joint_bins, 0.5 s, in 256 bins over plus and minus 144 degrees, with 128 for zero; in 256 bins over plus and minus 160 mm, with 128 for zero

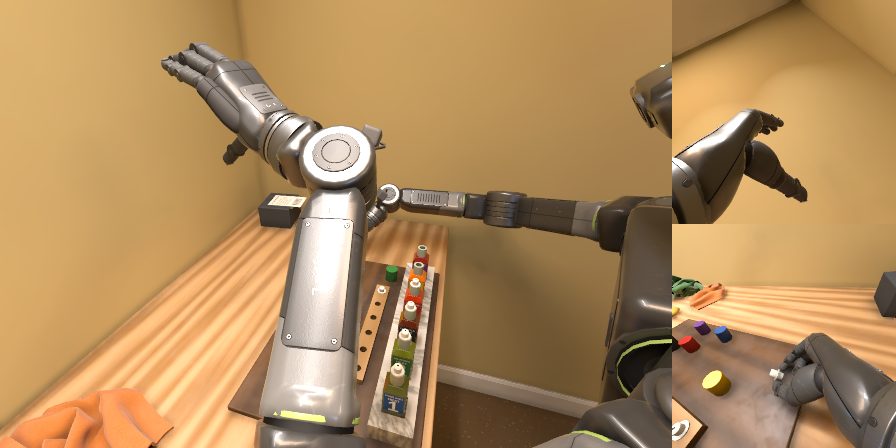R joints 80 27 -67 53 115 -57 -5, 655 -74 26, -34 62 -71, 88 47 0, 8, tips 15 30 124, 15 63 125, 6 43 74, -10 40 66, -21 39 59. L joints 103 59 -54 113 20 -56 60, 604 274 488, 94 0 -34, -34 0 -94, 96, tips 15 12 123, 21 -106 124, 4 -106 125, -13 -107 122, -28 -104 102. Torso joints 173. Camera 199 528 574, 55 -68 -49, -78 -62 -2

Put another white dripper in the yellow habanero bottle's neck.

128 128 128 128 128 128 128 8 128 130 128 128 125 129 128 128 128 128 128 128 128 128 129 128 128 128 128 128 128 128 255 128 128 128 128 128 128 128 128 128 128 128 128 128 128 128 128
